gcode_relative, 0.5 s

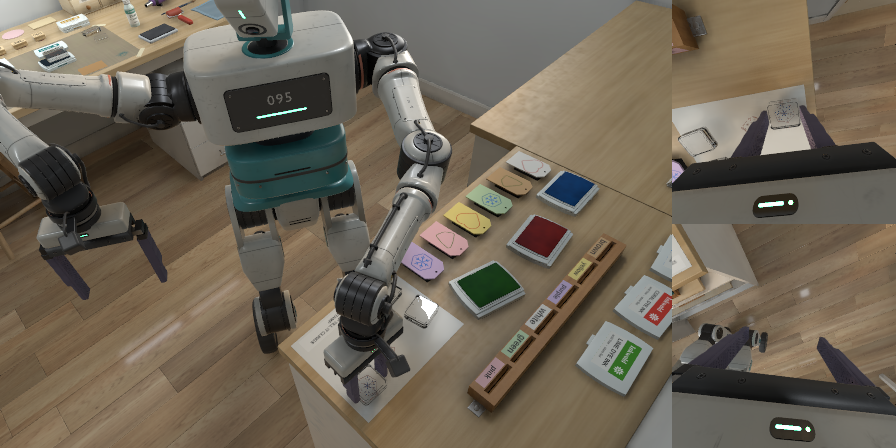R 374 -346 166, 0 0 -100, 0 -100 0, 128. L 602 43 23, 0 0 -100, 48 -88 0, 57. Base. Camera 972 -34 834, -68 10 -73, 22 97 -8

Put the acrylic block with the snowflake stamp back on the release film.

T2 G91 G1 X0.9 Y0.0 Z0.0 A0.0 B0.0 C0.0 S69.0
